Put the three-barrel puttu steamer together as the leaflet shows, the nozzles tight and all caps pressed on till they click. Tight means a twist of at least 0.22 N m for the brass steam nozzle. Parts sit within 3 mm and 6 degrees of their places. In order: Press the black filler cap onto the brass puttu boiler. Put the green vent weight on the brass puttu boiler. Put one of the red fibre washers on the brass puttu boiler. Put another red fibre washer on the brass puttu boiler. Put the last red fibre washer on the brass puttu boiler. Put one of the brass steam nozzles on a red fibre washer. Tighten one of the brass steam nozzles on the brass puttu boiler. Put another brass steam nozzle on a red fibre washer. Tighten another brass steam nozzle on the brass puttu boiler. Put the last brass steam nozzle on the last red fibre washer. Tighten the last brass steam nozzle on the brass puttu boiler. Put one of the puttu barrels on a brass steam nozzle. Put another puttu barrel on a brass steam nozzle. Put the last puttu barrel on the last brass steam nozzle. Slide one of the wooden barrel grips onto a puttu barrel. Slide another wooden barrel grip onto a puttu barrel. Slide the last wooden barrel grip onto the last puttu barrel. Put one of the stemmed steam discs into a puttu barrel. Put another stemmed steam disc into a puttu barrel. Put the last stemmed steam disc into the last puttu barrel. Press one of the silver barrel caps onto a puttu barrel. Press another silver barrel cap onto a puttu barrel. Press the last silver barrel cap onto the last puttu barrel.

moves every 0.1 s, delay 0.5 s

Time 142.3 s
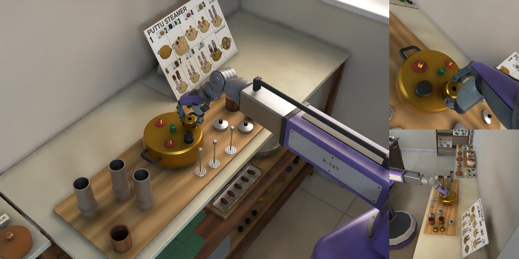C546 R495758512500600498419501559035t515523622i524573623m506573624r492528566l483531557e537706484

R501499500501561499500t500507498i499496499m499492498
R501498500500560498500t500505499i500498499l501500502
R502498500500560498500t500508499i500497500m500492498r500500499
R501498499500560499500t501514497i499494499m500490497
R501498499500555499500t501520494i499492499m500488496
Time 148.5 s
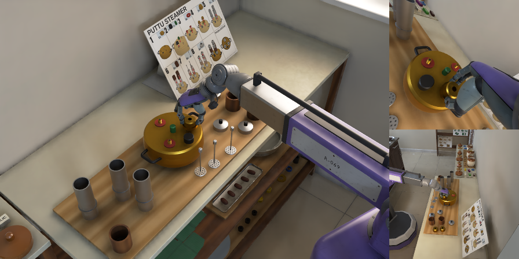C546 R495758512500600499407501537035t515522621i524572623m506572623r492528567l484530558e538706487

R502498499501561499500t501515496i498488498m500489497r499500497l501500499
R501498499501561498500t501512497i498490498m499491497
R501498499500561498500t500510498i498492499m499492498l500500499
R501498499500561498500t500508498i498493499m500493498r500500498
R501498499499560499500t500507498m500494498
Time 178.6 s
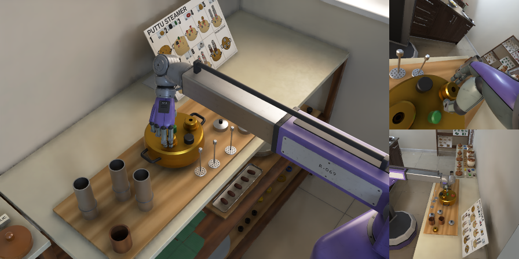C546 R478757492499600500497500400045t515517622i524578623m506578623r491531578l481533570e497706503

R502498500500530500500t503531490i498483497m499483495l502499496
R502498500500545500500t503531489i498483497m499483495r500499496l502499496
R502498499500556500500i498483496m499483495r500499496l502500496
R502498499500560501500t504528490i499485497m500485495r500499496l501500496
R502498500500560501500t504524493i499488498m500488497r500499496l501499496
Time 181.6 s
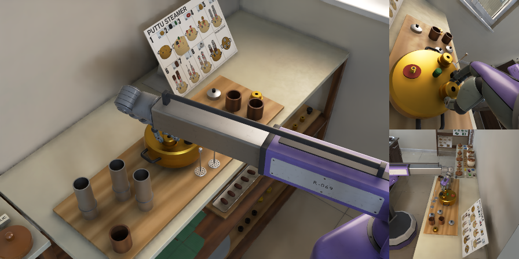C546 R479757492500600500597500526037t515520622i524572623m507572623r492529566l483531558e476706468

Rt500496500r499501507l500500504
Ri499503500l500501509
Rr499502505l500501505
R501498500500493500500r500500505l499501505
R501498500500482500500r500501504l499501504
R502499499500466500500l500501505
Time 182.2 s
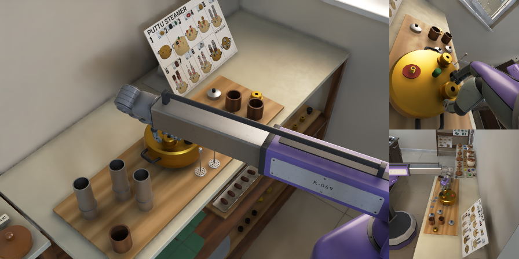C546 R479757492500600500597500526050t515514622i524580623m507579623r492529568l483530560e475706469

R502499499500452501500
R502499499501443501500r500500501
R502498500501440501500
R502498499501440500500
R502498499501440501500
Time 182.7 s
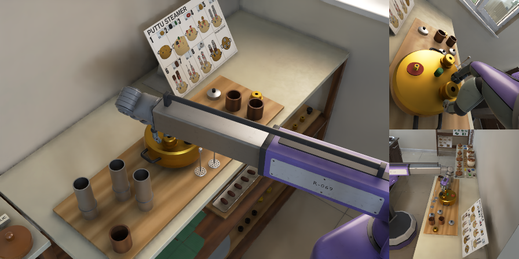C546 R478757492500600499591500541052t515514622i523581623m507581623r491531577l482532568e476706467

R502499500501440501500
R502499500501440502500
R501498500500440502500
R501498500500440502500
R502498501500440502500
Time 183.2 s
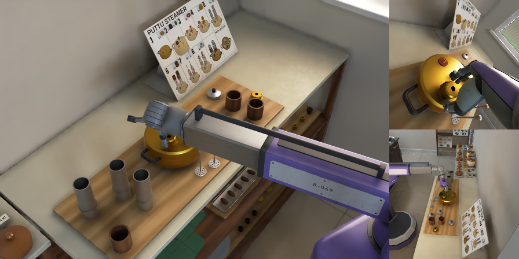C546 R479757492501600499519501598052t515514622i523581623m507581623r491532579l482532570e497706453

R502498501500440502500
R501497501500441502500
R501497501499440502500
R501498501499440502500
R501498501498439501500
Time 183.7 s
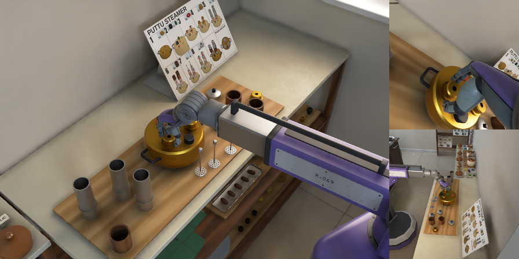C546 R479758491502600500419501559052t515514622i523581623m507581623r491532579l482532570e523706463

R501498501498439501500
R501498501499440500500
R501498500499439500500
R501498500499439500500i500502500m500499500
R501498500498446499500t500503500i500499500m500495500
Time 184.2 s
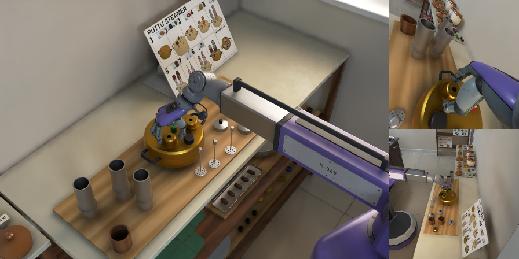C546 R479757492500600501407501462052t515514622i523581623m507581623r491532579l482532570e521706487

R501498501499458499500t500507500i500495500m500494500
R501499500499473499500t500509500i500491500m500494500
R502500500t500503500i500495500
R502501500500496499500t500506499i500500499m500494499r500499498l500500499
R501500499t501517495i499496499m499489496r500499496l501499497
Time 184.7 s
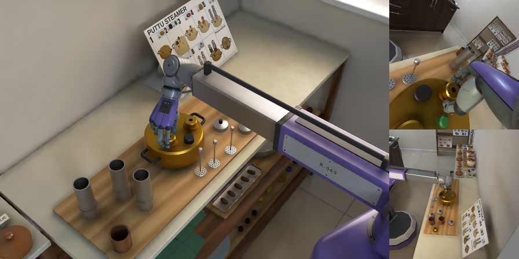C546 R479757492499600501481500402051t515514622i523582623m507580623r491532579l482532570e500706502

R501499499500507500500t503528490i499489498m499484494l501499496
R501498499500519500500t503529489i499488498m499484494r500499496l502499496
R501498499500534500500t502531489i499487498m499481494r500499496l502500496
R501498499500548500500r500499496l501500496
R501498499500557501500t501528490i499489498m500482494r500499496l501499496
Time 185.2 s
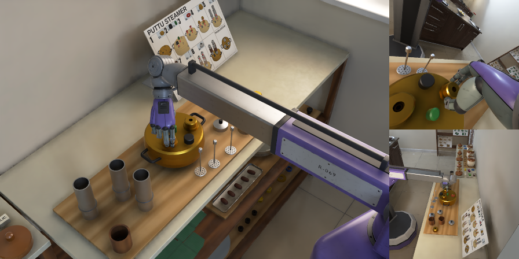C546 R479758492500600500505500400038t515521622i523575623m507573623r491531578l482532569e493706503

R501499499500560501500t500524492i500492499m500485496r500499496l500499496
R501499499500561501500t500519495i500495500m500488497r500499496l500500497
R502499499500560501500t499514497i500498500m500490498r500499496l500500498
R502499499500560501500t500510498i500499500m500492498r500499496l500501498
R502499500501560501500t500507498i500501500m500493498r500500496
